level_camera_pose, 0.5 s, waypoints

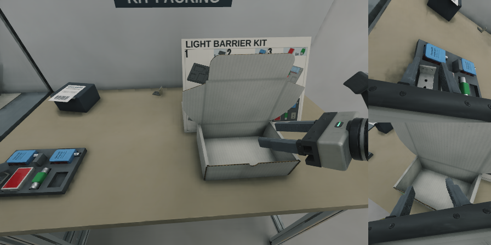R 196 247 236, -53 57 63, 76 0 65, 63. L -483 355 215, 16 50 85, 95 -30 -1, 40. Base. Head 10 42. Camera 395, 0 67 74, 100 0 0
R549562309447557563576500565063 L379589304516550585595470499040 B500500500 E500500

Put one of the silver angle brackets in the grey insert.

L379589304517550585595470499020
